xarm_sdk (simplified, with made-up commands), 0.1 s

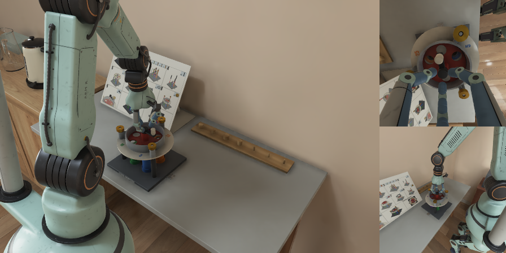R 328 116 177, 6 -2 -100, -77 64 -5, 27, tips 0 -22 147, 18 10 147, -19 10 147. Base. Camera -310 -558 847, 64 48 -59, 61 -79 1
arm.set_servo_cartesian([327.6, 115.7, 177.1, -176.9, 1.2, -129.7])
arm.set_gripper_position(163)
arm.move_thumb(0.0, -22.2, 147.2)
arm.move_index(18.1, 10.4, 146.7)
arm.move_middle(-19.3, 10.4, 147.0)
base.move(0.0, 0.0, 0.0)

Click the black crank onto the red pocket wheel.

arm.set_servo_cartesian([327.8, 115.8, 180.0, -176.9, 1.2, -129.7])
arm.set_gripper_position(167)
arm.move_thumb(0.0, -21.6, 147.0)
arm.move_index(18.0, 10.2, 146.8)
arm.move_middle(-19.4, 10.6, 147.0)
